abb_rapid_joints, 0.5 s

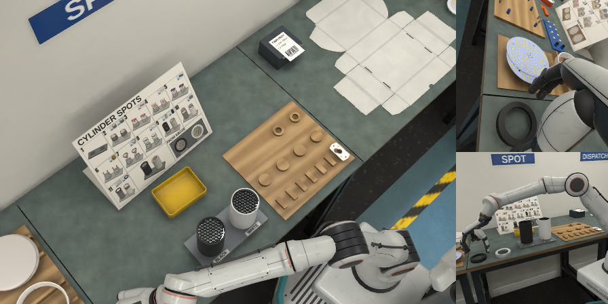R joints -55 34 69 -14 46 -9, 488 648 53, 0 0 -100, 59 80 0, 106, tips 21 3 177, 34 130 178, 9 130 178, -14 57 94, -30 55 85. Torso joints 323. Base. Camera 214 678 1566, 26 -36 -89, -76 -65 4
MoveAbsJ [-55.3,34.5,69.2,-13.9,45.7,-9.0], vmax, fine, tool0;
g_MoveTo 106.1;
Set_thumb [20.9,2.6,176.7];
Set_index [34.0,130.4,177.9];
Set_middle [9.1,129.7,178.1];
Set_ring [-13.9,57.0,93.7];
Set_little [-30.0,55.4,84.5];
Set_torso [323.4];
Set_base [0.0,0.0,0.0];

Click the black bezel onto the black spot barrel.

MoveAbsJ [-55.3,35.4,71.9,-12.8,41.5,-7.7], vmax, fine, tool0;
g_MoveTo 106.3;
Set_index [34.0,130.5,177.9];
Set_middle [9.0,129.9,178.1];
Set_ring [-14.1,57.5,93.5];
Set_little [-29.6,55.5,84.6];
Set_base [-0.1,0.0,0.0];
